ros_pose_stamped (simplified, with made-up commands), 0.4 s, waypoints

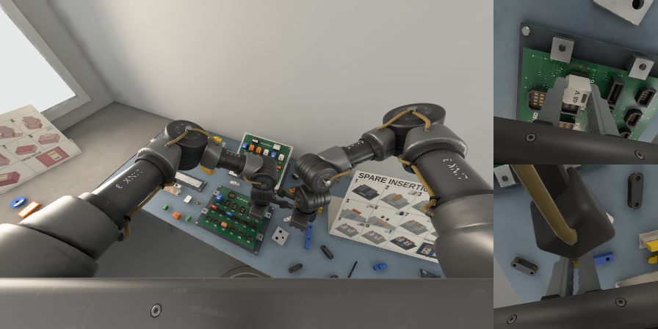R 340 -181 117, 0 0 -100, 91 -42 0, 8. L 391 -52 54, 0 0 -100, -91 41 0, 27. Base. Head 0 52. Camera 125 0 739, 62 0 -79, 0 -100 0
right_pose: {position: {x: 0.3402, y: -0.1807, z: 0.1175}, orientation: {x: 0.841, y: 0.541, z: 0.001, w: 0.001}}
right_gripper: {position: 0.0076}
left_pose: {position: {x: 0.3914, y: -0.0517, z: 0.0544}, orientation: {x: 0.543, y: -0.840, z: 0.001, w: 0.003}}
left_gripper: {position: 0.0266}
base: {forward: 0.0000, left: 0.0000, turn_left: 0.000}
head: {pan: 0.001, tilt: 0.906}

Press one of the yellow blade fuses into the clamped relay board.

right_pose: {position: {x: 0.3401, y: -0.1808, z: 0.1173}, orientation: {x: 0.841, y: 0.541, z: 0.001, w: 0.001}}
right_gripper: {position: 0.0000}
left_pose: {position: {x: 0.3914, y: -0.0517, z: 0.0387}, orientation: {x: 0.544, y: -0.839, z: 0.002, w: 0.002}}
left_gripper: {position: 0.0000}
